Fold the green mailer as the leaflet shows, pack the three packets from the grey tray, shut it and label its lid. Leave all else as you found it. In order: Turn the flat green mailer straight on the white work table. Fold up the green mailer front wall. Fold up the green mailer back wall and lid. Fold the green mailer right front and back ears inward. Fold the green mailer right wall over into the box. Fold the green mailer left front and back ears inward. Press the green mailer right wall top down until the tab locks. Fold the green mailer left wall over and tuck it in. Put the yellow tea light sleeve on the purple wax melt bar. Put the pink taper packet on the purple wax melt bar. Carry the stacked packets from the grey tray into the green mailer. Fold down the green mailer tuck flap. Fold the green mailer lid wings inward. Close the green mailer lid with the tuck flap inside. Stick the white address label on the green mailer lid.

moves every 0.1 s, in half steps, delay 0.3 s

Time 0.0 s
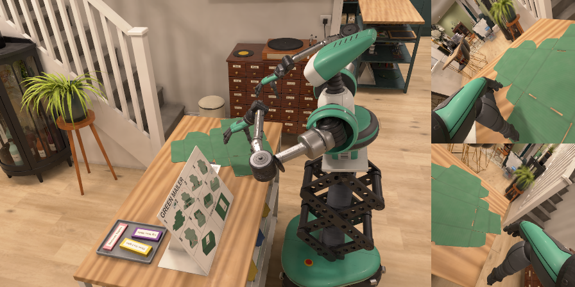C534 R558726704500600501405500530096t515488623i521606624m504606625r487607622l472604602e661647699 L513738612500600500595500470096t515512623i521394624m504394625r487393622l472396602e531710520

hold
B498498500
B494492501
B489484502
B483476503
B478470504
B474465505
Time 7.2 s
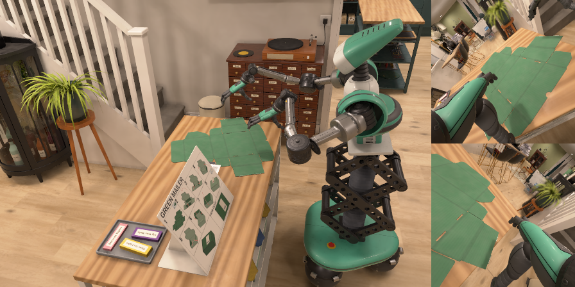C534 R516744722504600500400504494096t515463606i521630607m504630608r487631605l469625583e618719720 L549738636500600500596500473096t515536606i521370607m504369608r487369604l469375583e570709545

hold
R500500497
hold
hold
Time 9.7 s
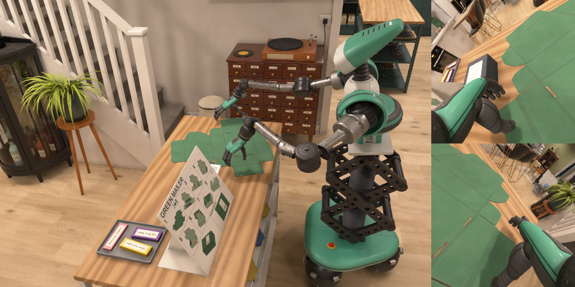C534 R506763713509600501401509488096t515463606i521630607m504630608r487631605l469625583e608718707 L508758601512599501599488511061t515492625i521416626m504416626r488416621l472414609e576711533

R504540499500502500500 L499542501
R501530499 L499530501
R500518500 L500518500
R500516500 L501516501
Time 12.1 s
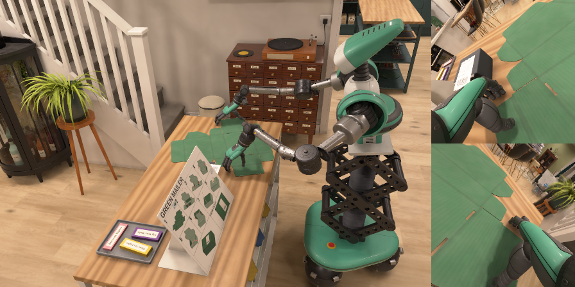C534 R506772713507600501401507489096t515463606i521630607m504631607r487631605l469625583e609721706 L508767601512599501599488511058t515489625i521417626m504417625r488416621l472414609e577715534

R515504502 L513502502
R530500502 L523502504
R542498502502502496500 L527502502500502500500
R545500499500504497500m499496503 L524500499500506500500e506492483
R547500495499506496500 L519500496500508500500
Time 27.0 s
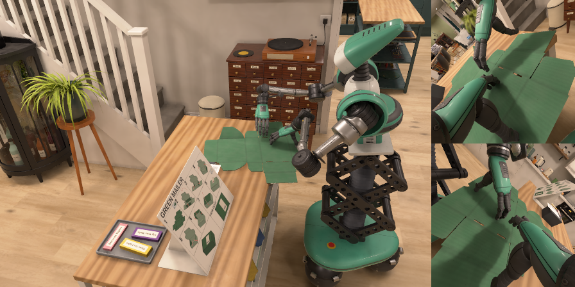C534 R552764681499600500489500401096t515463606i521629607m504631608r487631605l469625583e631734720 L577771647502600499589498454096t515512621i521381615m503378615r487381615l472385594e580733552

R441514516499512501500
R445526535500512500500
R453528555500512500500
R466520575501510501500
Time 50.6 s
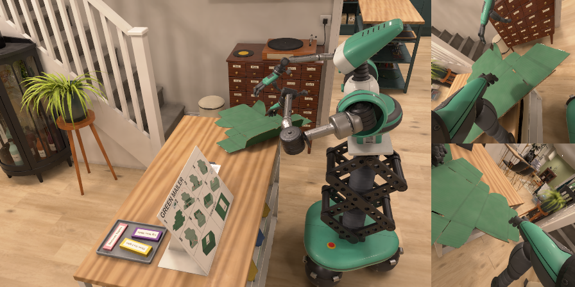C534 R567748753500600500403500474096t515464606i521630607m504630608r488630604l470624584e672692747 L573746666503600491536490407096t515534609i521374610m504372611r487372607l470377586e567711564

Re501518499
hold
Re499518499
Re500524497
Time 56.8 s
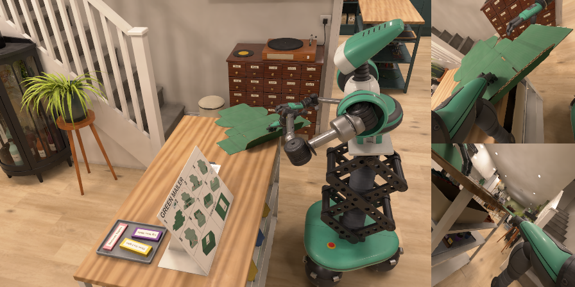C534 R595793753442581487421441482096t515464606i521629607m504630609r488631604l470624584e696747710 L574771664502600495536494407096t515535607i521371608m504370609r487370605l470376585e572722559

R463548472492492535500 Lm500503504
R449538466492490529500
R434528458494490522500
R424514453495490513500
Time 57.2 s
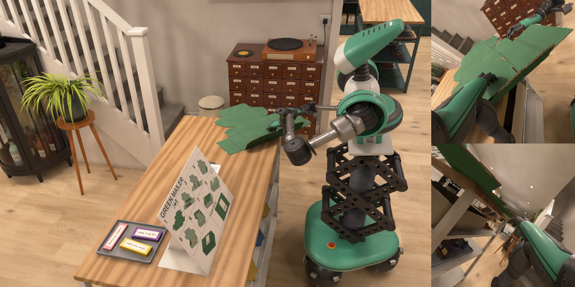C534 R589799749430568481434427482096t515464606i521629607m504630609r488631604l470624584e686752706 L574771664502600495536494407096t515535607i521371608m504370608r487370605l470376585e572722559

R421506453497490508500
R420500455497490506500
R420496455497490506500
R421486456e458498496 Lm501503505
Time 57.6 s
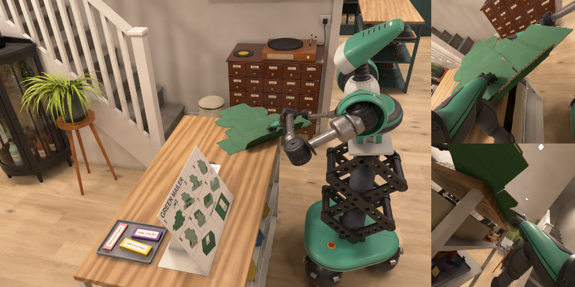C534 R576803740422556473447417481096t515464606i521629607m504630609r488631604l470624584e670756705 L574771664502600495536494407096t515535607i521371608m504370609r487370605l470376585e572722559

R428474461499496501500e475500493
R454462477501494499500
R480456496502488496500
R494452511503482494500
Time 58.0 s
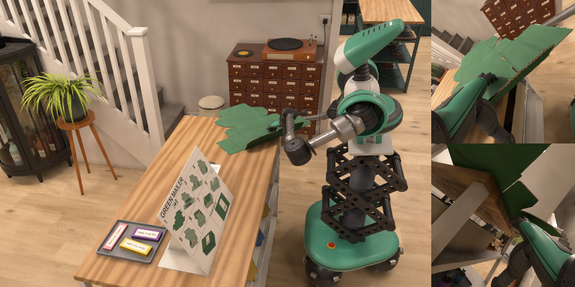C534 R560801730422553467451415479096t515464606i521629607m504630609r488631604l470624584e659756704 L574771664502600495536495407096t515535607i521371608m504371609r487370605l470376585e572722559

R497450517503476492500m500500499 Lm501504503
R499450514506472489500m500501499
R502448511509470483500
R510450507512476475500m500502498
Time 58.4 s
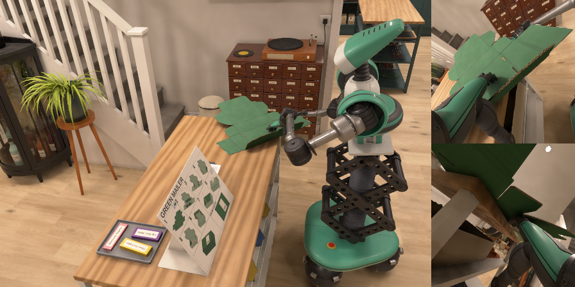C534 R556792729427556461451417473096t515464606i521629607m504630609r488631604l470624584e658755706 L574771664501600495536495407096t515535607i521371608m504370610r487370605l470376585e572722559

R515450505515484469500m500502498
R521454497515490467500
R521452494515494467500i501502499 Lm500503504
R521456494517496465500i501503499m500500501
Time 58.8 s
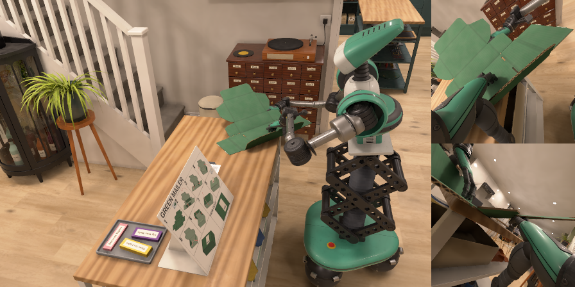C534 R558783731443568454446427459096t515464606i521628608m504630608r488631604l470624584e658749715 L574771664502600495536495407096t515535607i521371608m504371609r487370605l470376585e572722559

R520460492517496468500i501503498
R512474495511498479500m500499501e520470530 Lm501503504
R506490497i502502498
Lm501503504
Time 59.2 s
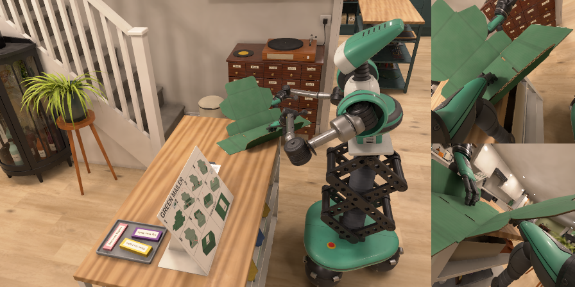C534 R563774730464585461432447449096t515464606i520629608m504631608r488631604l470624584e667744723 L574771664502600495536494407096t515535607i521371608m504371609r487370605l470376585e572722559

R499500501
hold
R503492497504500496500
R513480491512502483500i502501499
R519468485518504475500
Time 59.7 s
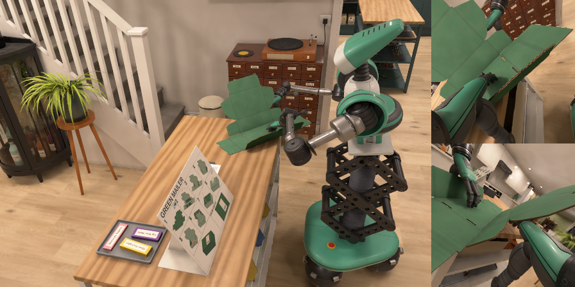C534 R565772729469588464429454447096t515464606i521630607m504630608r488631604l470624584e669740727 L574771664502600495536495407096t515535607i521371608m504371609r487370605l470376585e572722559

R521464481521504472500
R521466478522504474500
R524472473522506477500
R525476468522508480500
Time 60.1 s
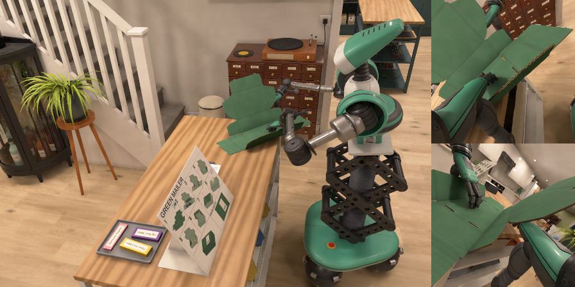C534 R567769728478593470424464445096t515464606i521630607m504630608r488631604l470624584e673736730 L574771664501600495536495407096t515535607i521371608m504371609r487370605l470376585e572722559

R524480467521508481500
R524486467518508484500i501500500
R527496464516510488500
R527506461513510493500i502500501 Lm500503504
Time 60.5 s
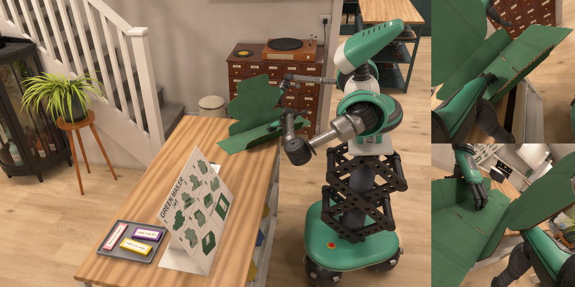C534 R573763723493599486417486446096t515464606i522631606m504630608r488631604l470624584e677726736 L574771664502600495536494407096t515535607i521371608m504371609r487370605l470376585e572722559

R525516463510508499500i503499502
R524524464506506500500
R521530467503504500500i503497503
R515526475i503495503
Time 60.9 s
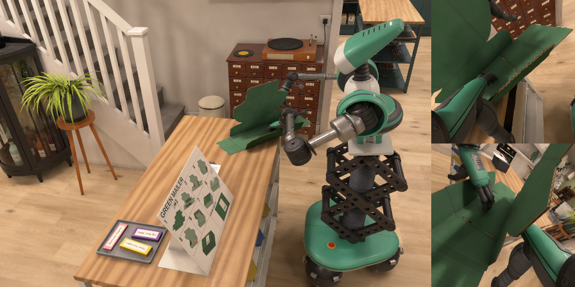C534 R578761716500600497413499451096t515464606i520632605m504630608r488631604l470624584e681720739 L574771664502600495536494407096t515535607i521371608m504370609r487370605l470376585e572722559

R506518489i503495503
R498500507500500497500i503495503
R492484527500504497500i504494504
R484478545500508497500i504494504
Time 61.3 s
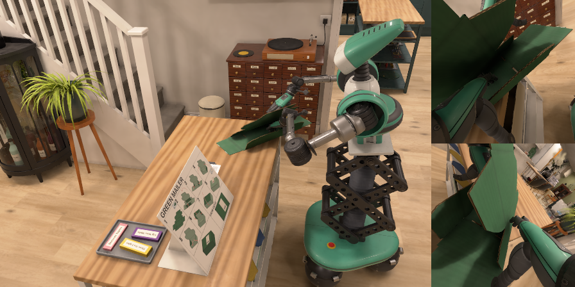C534 R582765710499600500411499455096t515464606i520633605m504630608r488631604l470624584e686721737 L574771664502600495536494407096t515535607i521371608m504370609r487370605l470376585e572722559

R480482554501508499500
R477496557501508499500
R477512557500510500500i500499501
R489522562500512500500i499501500 Lm501504505
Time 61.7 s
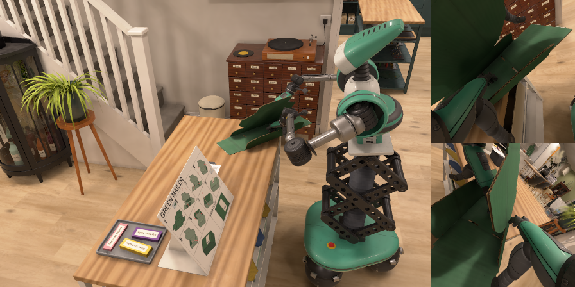C534 R581762713499600500409499458096t515464606i522628608m504630608r488631604l470624584e685720738 L574771664502600495536495407096t515535607i521371608m504370609r487370605l470376585e572722559

R510528570500512500500i498503498
R536526571500510500500i498503498
R554518567500510500500 Lm501504504
R569502556501508499500
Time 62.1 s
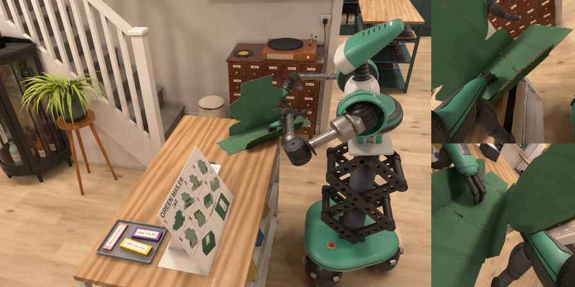C534 R578763725500600500407500464096t515464606i523627609m504630608r488631604l470624584e683720739 L574771664502600495536495407096t515535607i521371608m504370609r487370605l470376585e572722559

R578488545501506499500
R582478536501504499500
R584476531501504499500
R567480522
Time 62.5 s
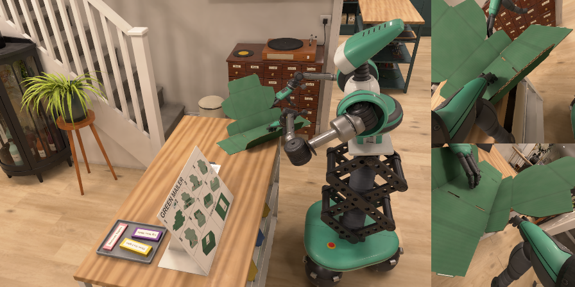C534 R588766738499600500404499471096t515464606i521630607m504630608r488631604l470624584e693722734 L574771664501600495536495407096t515535607i521371608m504370609r487370605l470376585e572722559

R535490511499502499500
R507498504
Lm501504503
hold
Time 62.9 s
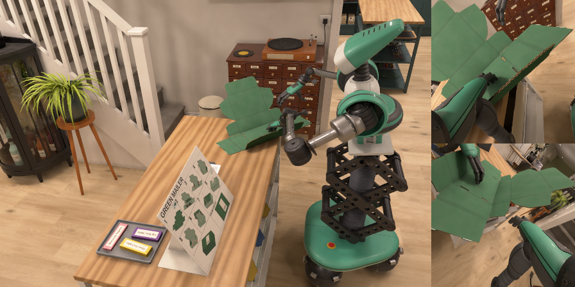C534 R604762744499600501404499474096t515464606i521630607m504630608r488631604l470624584e705726725 L574771664501600495536495407096t515535607i521371608m504370609r487370605l470376585e572722559

hold
hold
hold
R496500501
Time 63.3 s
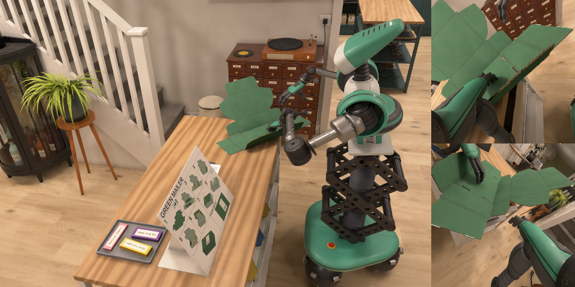C534 R605761744500600500403500474096t515464606i521630607m504630608r488631604l470624584e705726724 L574772664502600495536494407096t515535607i521371608m504370608r487370605l470376585e572722559

Lm500504505
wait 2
L499504499t500494506i500505505m500506506r500505505l502505506
L499488501t500489509i500511509m500511509r500511509l502510510
L497476503490498495500t500488508i500512509m500514510r500512509l502511511
L499468501497496500500t500491505i500513509m500516510r500513509l500512509
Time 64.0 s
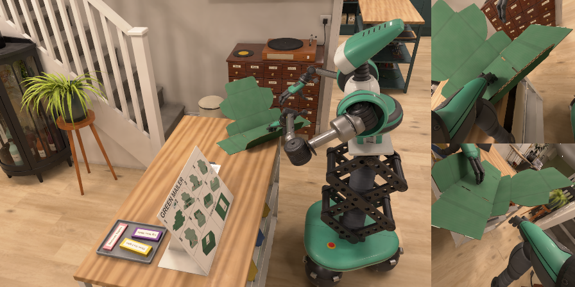C534 R605761744500600500403500474096t515464606i521630607m504630608r488631604l470624584e705726724 L574771664502600495536494407096t515535607i521371608m504370609r487370605l470376585e572722559

L500462500508492503500i500512508m500514508r500512508l500511507
L499458501518486508500t500497502i500512507m500513506r500512505l500509506
L497460503524484511500t500497502i500514504m500512503r500514502l500507505
L497466503524482511500t500496503i500513502m500511502r500512501l500505503
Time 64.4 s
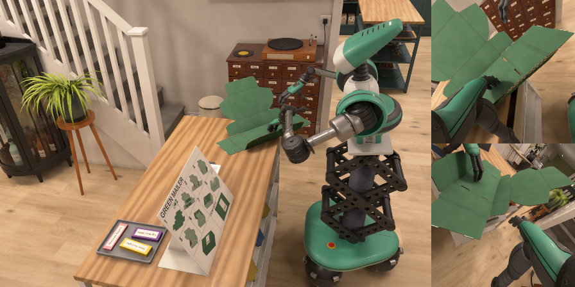C534 R605761744500600500403500474096t515464606i521630607m504630608r488631604l470624584e705726724 L573767665503600492537491407096t515523616i521384619m504383619r487384616l472390598e571720561

L499480501515488508500t500493504i500510500m500511500r500512500l500505502
Lt500492504i500506499m500512500r500513500l501507503
L500500500t500488503i500508499m500512500r500512500l500507503
Lt500488502i500510500m500512500r500512500l500509503
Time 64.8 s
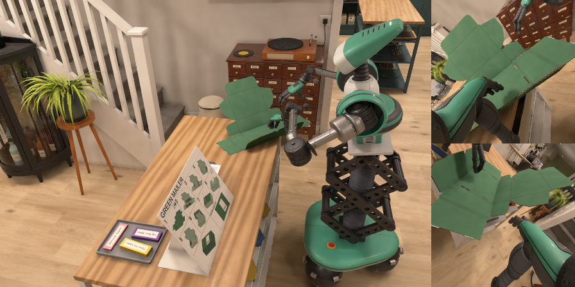C534 R605761744500600500403500474096t515464606i521630607m504630608r488631604l470624584e705726724 L573759665496600506546507412096t515518620i521403627m504399625r487401621l472401605e572721556

Lt500490501i500511500m500512500r500512500l500512501
Lt500489500i500512500m500512500r500512500l500512500
Lt500489500i501511500m500512500r500512500l500510499
Lt500490500i501512500m500512500r500512500l500511500
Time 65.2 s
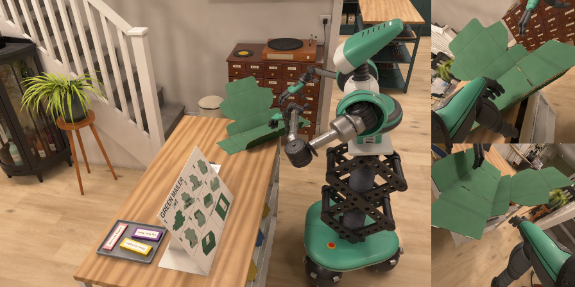C534 R605761744500600500403500474096t515464606i521630607m504630608r488631604l470624584e705726724 L573758666495599509548510413076t515505624i521414625m504415625r487417622l472410609e573722556

Lt500489500i500513500m500512500r500510500l500513500
Lt500489500i500506500m500505500r500505500l500511500
Lt500488500i500506500m500505500r500503500l500505500
Lt500487500l500503500
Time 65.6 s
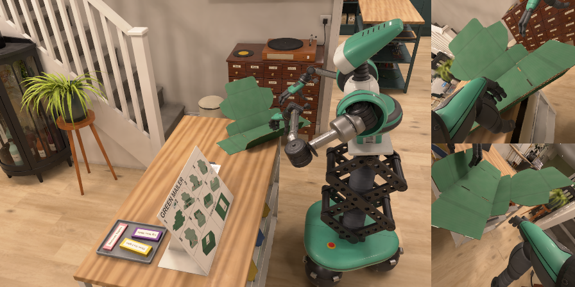C534 R605761744500600500403500474096t515464606i521630607m504630608r488631604l470624584e705726724 L573758666495599509548510413047t515492625i521429626m504430625r487433622l472426609e573722556

Lt500487500m500503500
Lt501495499i500504499m500502500
Lt501487496i499508497m500504498
Lt500495500i500502500m500503500r500503500l500503500
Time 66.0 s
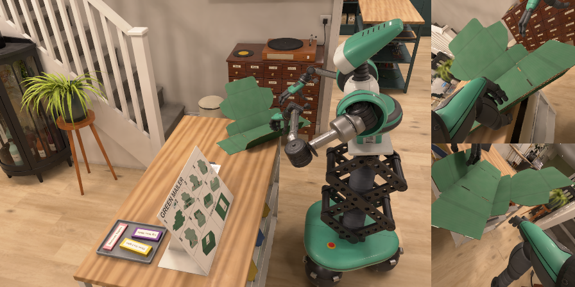C534 R605761744500600500403500474096t515464606i521630607m504630608r488631604l470624584e705726724 L573758666495599509548510413027t515479625i521438626m504438625r487439622l472436609e573722556

Lt500503501i500502501m500504501r500505500l500505500
Li500501501m500503501r500505500l500505500
Li500505500m500505500r500505500l501505500
Lt500497500m500501500r500506500l501505500
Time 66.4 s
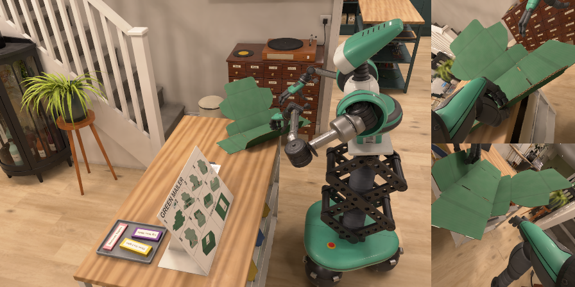C534 R605761744500600500403500474096t515464606i521630607m504630608r488631604l470624584e705726724 L573758666495599509548510413007t515465623i521444624m504442624r487440622l472438609e573722556

Lt501487497i500505498m500502499r500504500
Lt500497500i500502500m500503500
Lt500497500i500501500m500501500r500502500l500503500
Lt501485495i499509496m500504498r500504500l500504500
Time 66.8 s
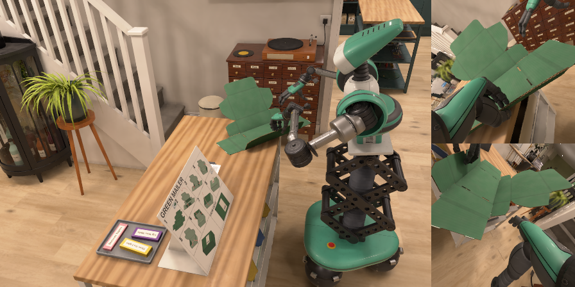C534 R605761744500600500403500474096t515464606i521630607m504630608r488631604l470624584e705726724 L573758666495599509548510413009t515470624i521447626m504446626r487447622l473445609e573722556

Lt503471487i499515492m500507495
Lt504467483i498518491m501508495r501506497
Lt504469484m501507496r502507496
Lt503468484i495518491l500501500
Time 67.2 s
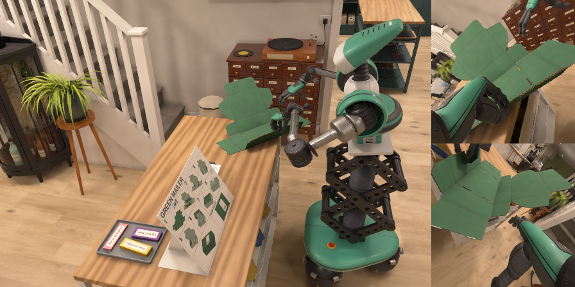C534 R605761744500600500403500474096t515464606i521630607m504630608r488631604l470624584e705726724 L573758666495599509548510413001t516465624i521449625m504448625r487450622l473449609e573722556

Lm500507497
Li497519490r501506497
hold
hold
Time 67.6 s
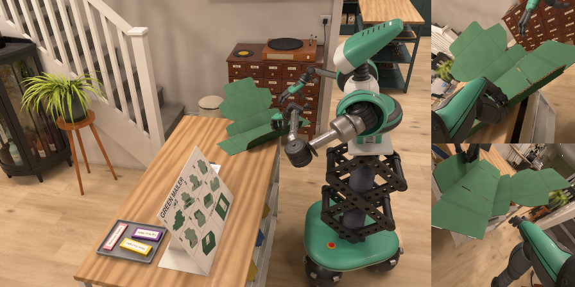C534 R605761744500600500403500474096t515464606i521630607m504630608r488631604l470624584e705726724 L573758666495599509548510413000t516462623i522450625m505450624r488451622l473451609e573722556

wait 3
Rt500505505i500495505m500494505r500495505l502495506 L500502494500496500500
Rt500511509i500489509m500489509r500489510l502490511 L500500489500492500500e499496496
Rt500511509i500487510m500488510r500489509l502489511 L501500486500488500500
R499498499500498500500t500509506i500487509m500488508r500488509l501489510 L502500485500486500500
R489494485500488500500t500506504i500488508m500487508r500488508l500489508 L503502483499484499500
R478488474500478500500t500504503i500488507m500488506r500488507l500492506 L505502482499482499500
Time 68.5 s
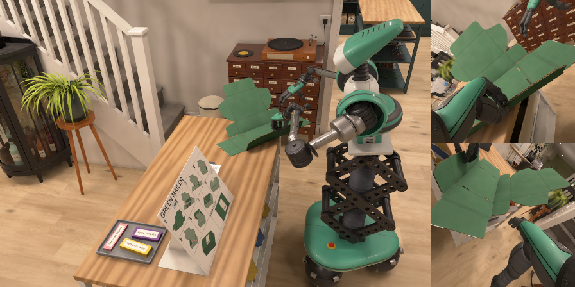C534 R605761744500600500403500474096t515469611i521625612m504625613r488626609l471619590e705726724 L573758665494599509550511414000t516462623i521450625m505450624r487451622l473451609e573722555

R469484466500474500500t500504503i500492504m500495503r500494503 L506500478500478500500
R469484466500472500500t500505502m500496501r500495501 L508500476500476500500
R470486465500472500500t500509504 L511500474499474499500
R470486465500472500500t500506503i500499500 L512500475497472500500
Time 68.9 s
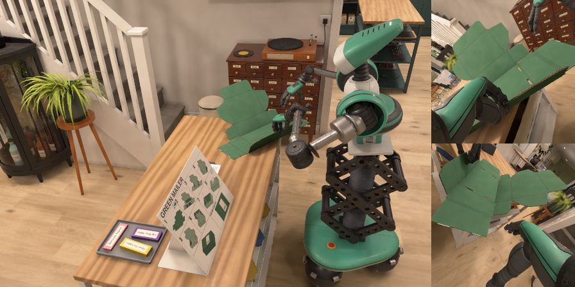C534 R603760742500600500406500467096t515479618i521609623m504608624r488610620l472605602e703725727 L573758662494599509558511420000t516463623i521450625m505450624r487450622l473451609e573723554

R470484465500472500500 L514500476497472500500m500506497r502507497
R469484466500472500500i500499500m500499500 L516500477500472500500
R469486466499472501500t501506501i500499500m500498500e462460533 L515502475500472500500
R469486466499472501500t500502501i500505499m499500500 L514502476499474501500
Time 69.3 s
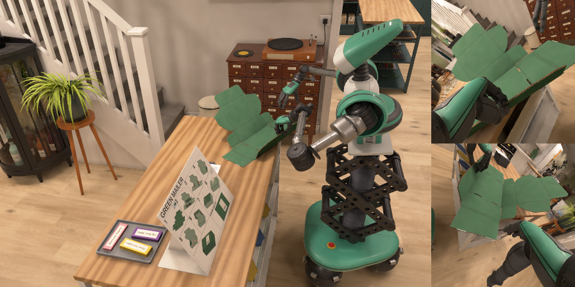C534 R596757735500600500414500449096t515487622i521603625m504605625r488605621l472602603e696721733 L575758656492599507572511431000t516463623i521450625m505450624r487451622l473451609e575725553

R470484465499472501500m500501500 L512502481497478500500
R470484465500472500500t500498500 L513500485499482499500
R473486468500476500500 L512500486499486499500
R475488474499480501500 L508500488500488500500e500502506
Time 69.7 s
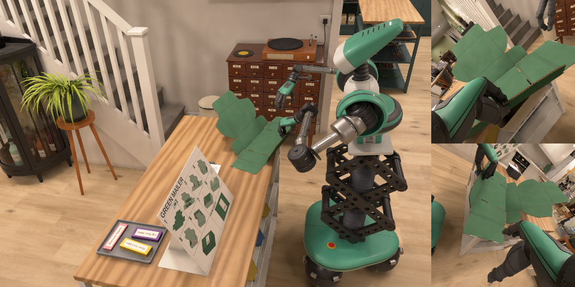C534 R590755728500600500426500433094t515491624i521598627m504603625r488605621l472602603e689713740 L578758652491599506583511446000t516463623i521450625m504450624r488451622l473451609e576728554

R477488475499480501500 L507500490500490500500
R473486471499476501500 L509500492500490500500
R473488471500476500500 L507502493499492499500
R482492481 L504502496i498520490m500505498
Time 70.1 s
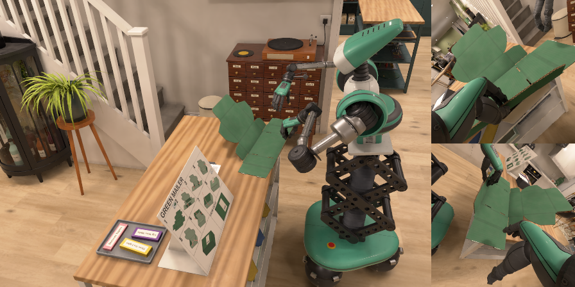C534 R585752721500600500439500421096t515489623i521602625m504604625r488605621l472602603e680702745 L580758649490599505589511455000t516463623i521450625m504450624r488451622l473451609e577729556

R495496494501496501500
hold
hold
hold
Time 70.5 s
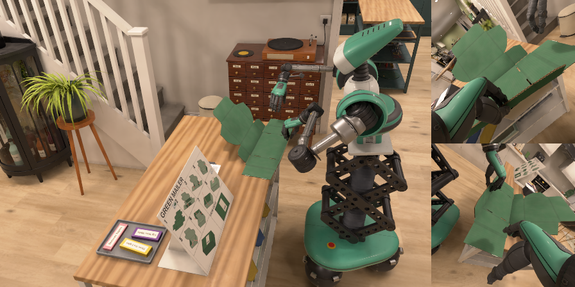C534 R580750717500600500450500413096t515489623i521602625m504604625r488605621l472602603e671711744 L581758647490599504591511460000t516463623i521450625m504450624r488451622l473451609e577730557

hold
hold
R501498499
hold
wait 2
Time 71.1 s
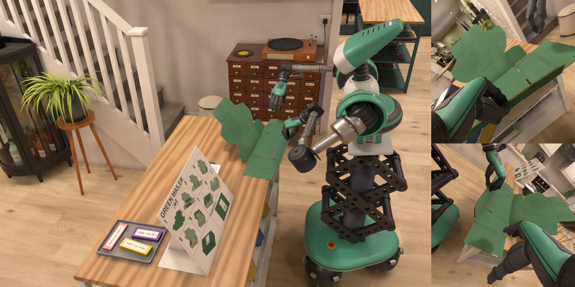C534 R580750717500600500450500413096t515489623i521602625m504604625r488605621l472602603e672711744 L581758647490599504591511460000t516463623i520450625m504450624r488451622l473451609e577730557

R487504466501498499500
R473510432504496496500 Lt503469485r501507496
R462512412507494496500
R462510412507494496500
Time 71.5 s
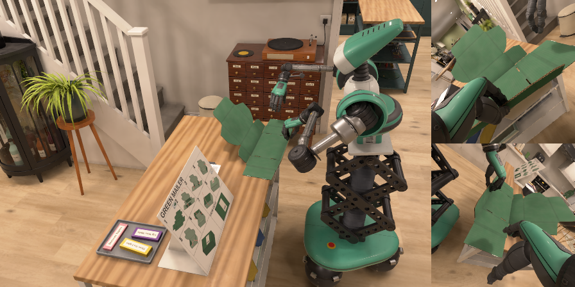C534 R580749716500600500450500413096t515489623i521602625m504604625r488605621l472602603e672711744 L581758647490599504591511460000t516463623i520450625m504450624r488451622l473451609e577730557

R464510414506494497500 L499500499
R465510415506496497500
R466516417507496499500
R468524421506496497500
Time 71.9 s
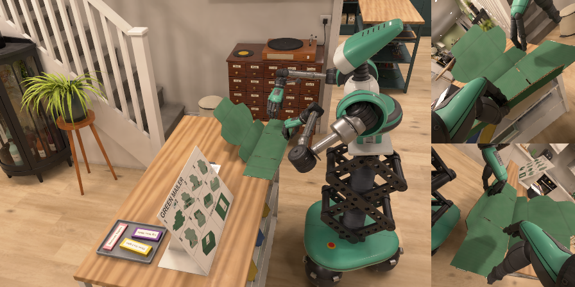C534 R573752700503600505454506412096t515489623i521602625m504604625r488605621l472602603e660720740 L581758647490599504591511460000t516463623i520450625m504450624r488452622l473451609e577730557

R479548445
R488568473
R499560493501500501500
R500534500 Lt502476490i499515493m500503499r501504498
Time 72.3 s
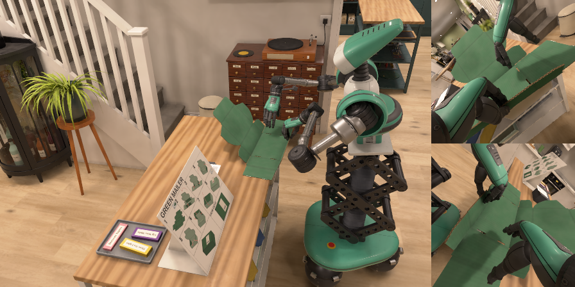C534 R566756683505599509456510411096t515489623i521602625m504604625r488605621l472602603e647727734 L581758647490599504591510460000t516463623i520450625m504450624r488452621l473451609e577730557

R501518501 Lt501491498i500505498m500501500r500501499
R500514500 Lt500501500i499500500m500499500r500499500
R500510500 Li498499500l500498500
L500496500t500501499i500498500m500498500r500498500l500497500
